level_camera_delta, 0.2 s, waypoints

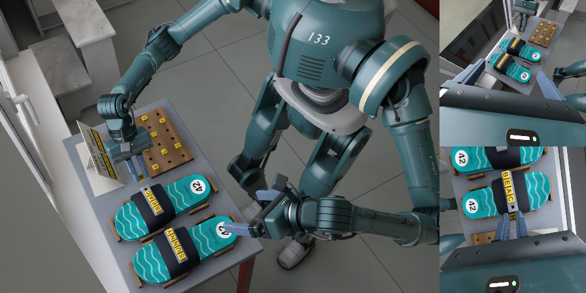R -201 1067 635, 23 89 -39, -86 0 -51, 14. L 65 885 440, -70 62 35, 61 26 75, 110. Base. Camera 1179, 1 83 56, 100 -1 0

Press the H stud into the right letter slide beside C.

R499502497500500500486 L500500500 B500500500
